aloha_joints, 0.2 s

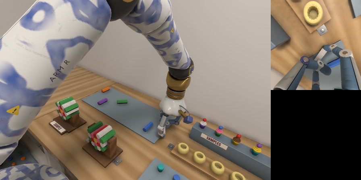R joints 20 40 2 90 -3 50 -122, 550 -160 844, 0 -1 -100, -28 96 -1, 50, tips 0 29 103, 30 17 147, -32 17 147. Torso joints 481. Base. Camera 81 -240 1252, 79 39 -48, 47 -88 7
[0.341, 0.699, 0.043, 1.574, -0.047, 0.868, -2.133, 0.35, 0.000, 0.029, 0.103, 0.030, 0.017, 0.147, -0.032, 0.017, 0.147, 0.481, 0.000, 0.000, 0.000]

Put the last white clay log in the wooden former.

[0.336, 0.642, 0.045, 1.603, -0.045, 0.895, -2.118, 0.25, 0.000, 0.029, 0.103, 0.024, 0.016, 0.146, -0.025, 0.016, 0.146, 0.481, 0.000, 0.000, 0.000]
